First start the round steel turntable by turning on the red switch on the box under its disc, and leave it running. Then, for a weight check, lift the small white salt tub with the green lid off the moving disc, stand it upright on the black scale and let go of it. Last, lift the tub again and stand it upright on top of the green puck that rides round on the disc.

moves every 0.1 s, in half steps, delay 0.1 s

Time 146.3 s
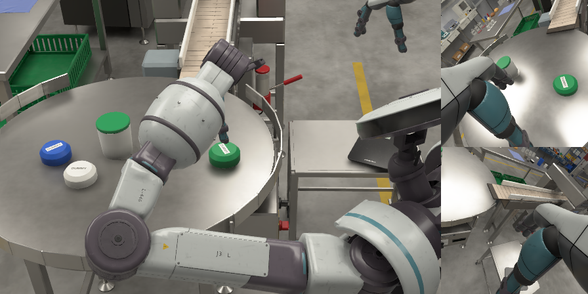C536 R600701639500600500433500574119t521486652i530630654m506630655e725685601 L481718565500600499567500426119t522514652i530370654m506370654e446704451

hold
R485510508499496502500t500503501i500497501m500496500 L489500490
R465526519497488505500t500507501i500493501m500493500 L472500476
R444548533497482512500t500510501i500490501m500490500 L453500460
R436564547496478518500t500511500i500490500m500489500 L439502447
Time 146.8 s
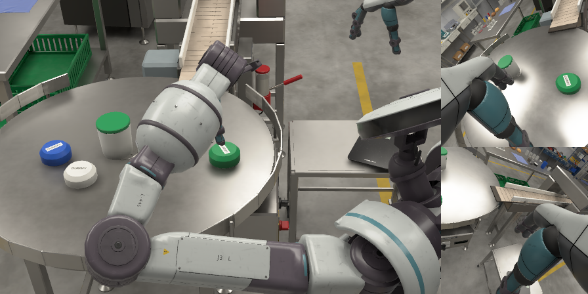C536 R593706642496600499428498569109t521493653i530622655m506624654e723686604 L476718560500600499567500426119t522514652i530370654m506370654e446706445

R436578551496478527500t500510500i500490500m500489500 L433500441e506526417
R443586550500480533500t500510500i500490500m500489500 L432500439e511524417
R449592542503482537500t500511500i500489500m500489500 L432498439e513524422
R452594530506484538500t500511500i500490500m500489500 L432498439e516522425
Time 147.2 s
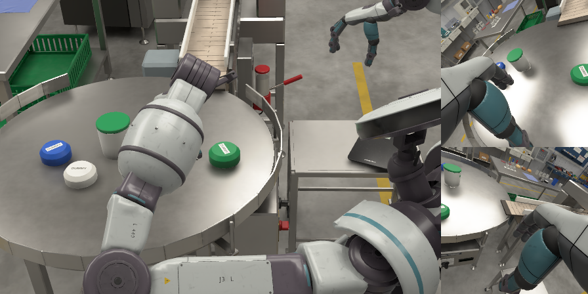C536 R581722652477597496420484558083t521506653i530609655m506610654e722703612 L462718548500600499567499425119t522514652i530370654m506370654e448712429

R455596516508484539500t500512500i500490500m500489500 L430498438e517520431
R457600502510486540500t500511500i500489500m500489500 L430502438e518522433
R459602489512486539500t500510500i500489500m500489500 L432500439e519522436
R461606479513488537500t500509500i500489500m500489500 L432502439e521518441
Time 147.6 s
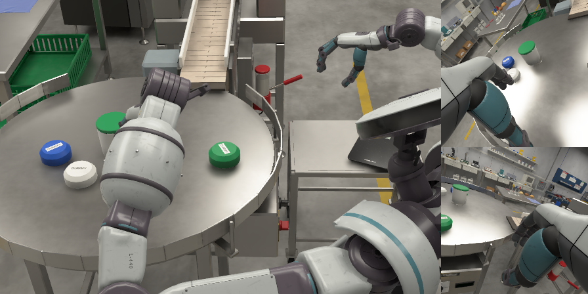C536 R571742653453588498422459548055t521520653i530596655m506596655e725732614 L448718535500600500567499425119t522514652i530370654m506370654e451716415

R464606468516488536500t500509500m500489500 L432500439
R469610459519488535500t500509500i500494500m500495500 L430500438
R472608451519490535500t500498500i500498500m500499500e499664442 L430498438
R475608446519492534500t500505499i500492499m500497499 L430500438
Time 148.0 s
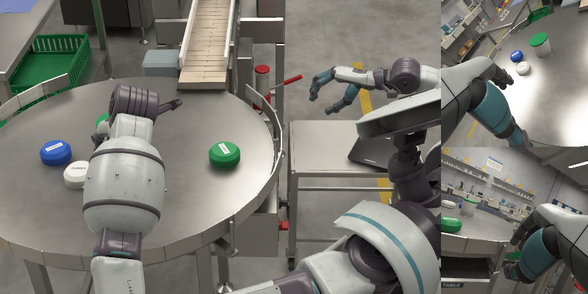C536 R563763645432573503432436535038t521528653i530587655m506587655e725767606 L434718523501600500567499425119t522514652i530370654m506370654e456720404

R477606441520492532500t500501500i500498500m500498500 L432500439
R477606436521492530500t500501500i500498500m500499500 L432502439
R480604435521492530500t501508499i500495499m500497500 L432500439
R483602432521494530500t500501500i500501500m500500501 L432500439
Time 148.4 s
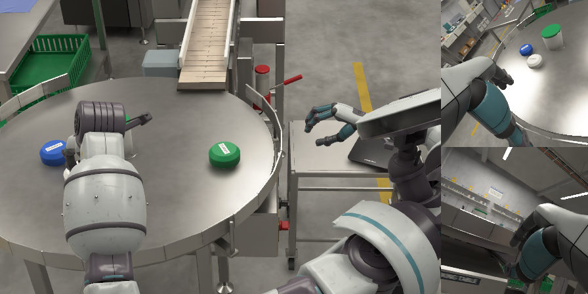C536 R558785631416553510449416519030t522532653i530582654m506584654e727781597 L418718509501600500567499425119t522514652i530370654m506370654e460723396

R486600431519496529500t500503500i500499500m500499500 L432500439
R486600427518496528500t499498501i500504501m500501500 L432502439
R485598424518494528500i500502500 L439500447
R486594422515494529500m500501500 L452500457
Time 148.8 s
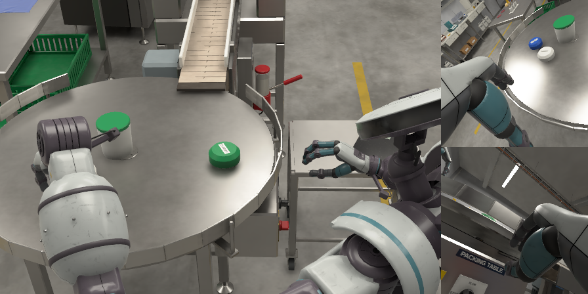C536 R555802618407535514466406508032t521531653i530584655m506584654e724788594 L406718498501600500567499425119t522514652i530370654m506370654e462724392

R484592422511494528500 L470500475
R483592419509494527500
R484588417507492528500
R484584417502490528500
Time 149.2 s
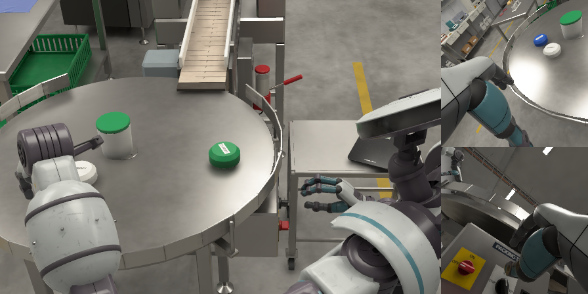C536 R553820601402514513486401500033t521531654i530585654m506585655e716806585 L403718495501600500567499425119t522514652i530370654m506370654e463725391

R486572427500488524500 L500500500
R487558439499488517500
R492536461498492510500
R496516485498496504500
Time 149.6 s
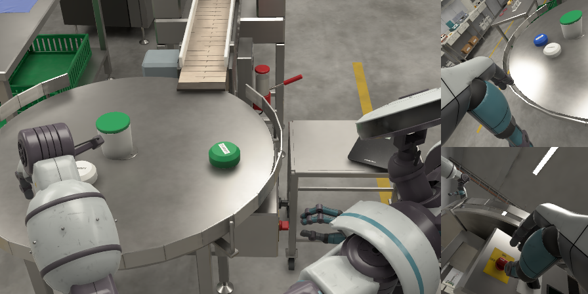C536 R551831588400500507500400500033t521531654i530585654m506585655e708817579 L403718495500600499567499425119t522514652i530370654m506370654e463725391

hold
hold
hold
R499500502
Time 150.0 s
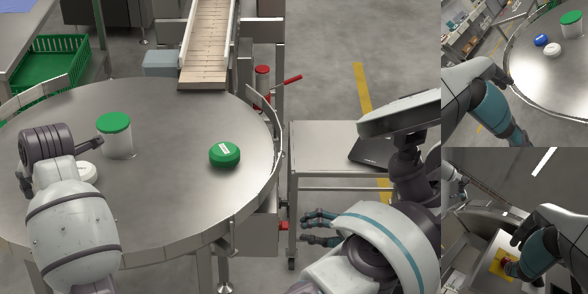C536 R550831588400500506500400500033t521531654i530585654m506585655e707818579 L403718495500600499567499426119t522514652i530370654m506370654e463725391

hold
R498500504
hold
hold
hold
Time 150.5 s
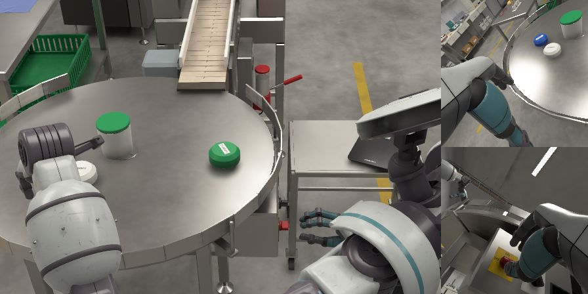C536 R550831588400500506500400500033t521531654i530585654m506585655e707818580 L403718495500600499567499426119t522514652i530370654m506370654e463725391

R479494503
R457490506
R446490507e460524510
R453494506t500503500i500499500m500498500
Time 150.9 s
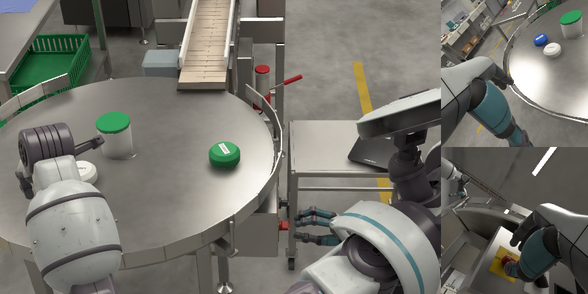C536 R542830589400500506500400500033t521531654i530585654m506585655e702821580 L403718495500600499567499425119t522514652i530370654m506370654e463725391

R461496503t500506500i500495500m500495500
R471498501t500506500m500495500
R482500500t500505500i500495500m500495500
Rt500505500i500495500m500495500
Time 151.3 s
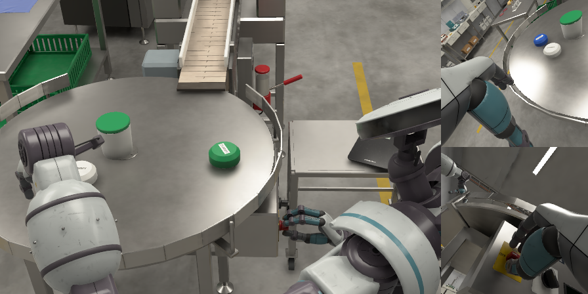C536 R537830589400500506500400500021t521538654i530580655m506579655e697824581 L403718495500600499567499426119t522514652i530370654m506370654e463725391

Rt500505500i500495500m500495500
Rt500505500i500495500m500495500
Rt500505500i500495500m500499500
Rt500505500i500495500
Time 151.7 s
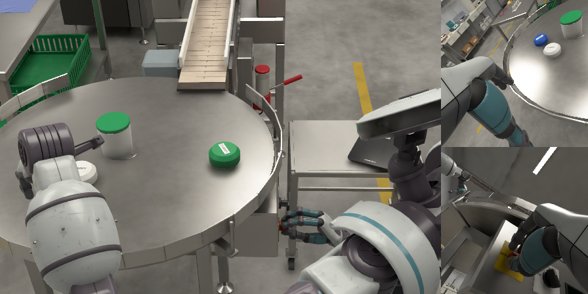C536 R537830589400500506500400500012t521542654i530574655m506576655e697824581 L403718495500600500567499426119t522514652i530370654m506370654e463725391

Rt500500499i500495500
R500498500496500500500i500495500
R500496500479500501500t501511496i500494497m500496498
R500496500456500504500t502523493i500489495m500492497
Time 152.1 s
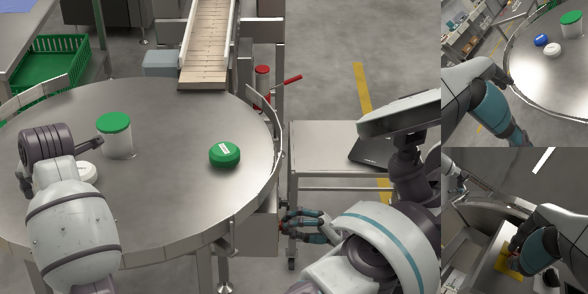C536 R537829590400500506500400505010t521542653i530570655m506575654e697825580 L403718495500600499567499426119t522514652i530370654m506370654e463725391

R500494500433500506500t503532489i499485493m500490496
R502488501415502506500t504529489
R503486504409502505500i499484494m501493497e513530409
R502486505406502506500e511528399
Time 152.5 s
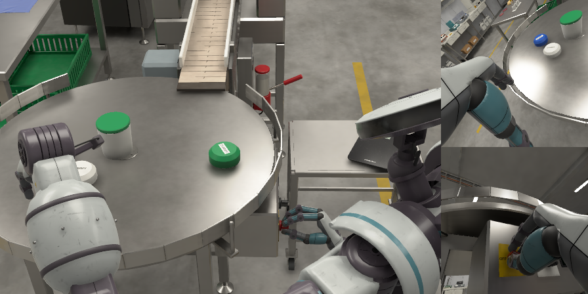C536 R537829590400501505502418556005t521545653i529570654m506572653e699830565 L403718495500600500567499426119t522514652i530370654m506370654e463725391

R502488505411502506500e507528388
R502488505415502506500e500530374
R502490505429504506500e492528377
R504490506438504504500e486522389
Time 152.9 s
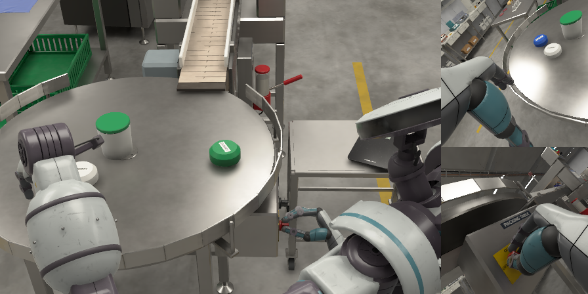C536 R537828591400500505504464593005t520545653i529570654m506572653e699836543 L403718495500600500567499426119t522514652i530370654m506370654e463725391

R503488508445502505500e487514421
R503488508446502506500e498502486
R503490508449502505500e507492537
R503498508464502501500t509528489i500488495m500495498e509492542
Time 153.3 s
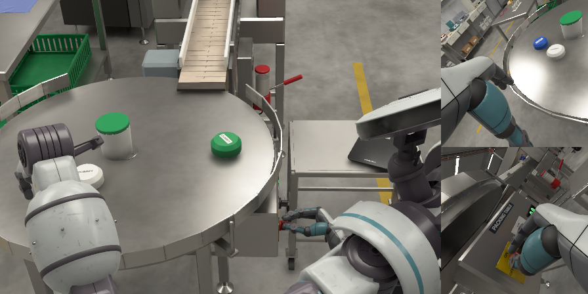C536 R537826592400499505505506600000t515546652i529559651m506572653e698837537 L403718495500600500567499426119t522514652i530370654m506370654e463725391

Rt511529489i500498499m500493497
hold
Rt513529489m500492497
hold
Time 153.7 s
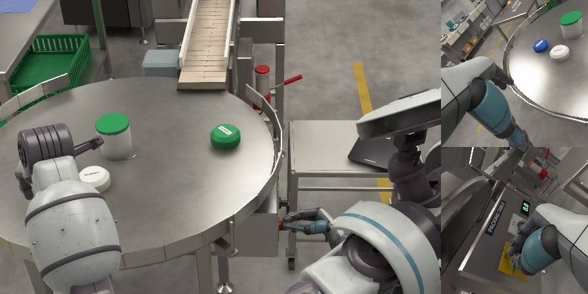C536 R537826592400500506506509599000t516547652i529560651m506573653e699836539 L403718495500600500567499426119t522514652i530370654m506370654e463725391

Rt508517495i500499500m500494498
Rt501503499i500499500m500499500
Rt500499500i500501500m500501500
R502500505
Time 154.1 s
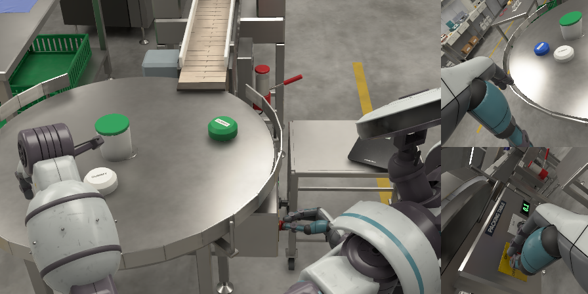C536 R537826592400500506506509599002t514544653i529559651m506573654e699836539 L403718495500600500567499426119t522514652i530370654m506370654e463725391

Rt501501499i500503500m500502499
Rt501501499m500502500
Rt501499499i500506501m500504500
Rt504493500i500515503m500508501
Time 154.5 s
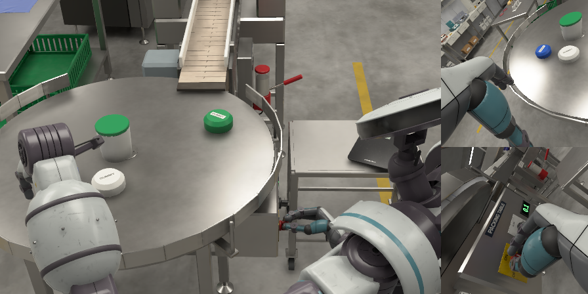C536 R537826593400500506506509599007t515542653i529562650m506576653e699836539 L403718495500600500567499426119t522514652i530370654m506370654e463725391

Rt507490500i500521503m500509501
Ri500519503m500506501
Rt503497501i500508502
Rm500499500
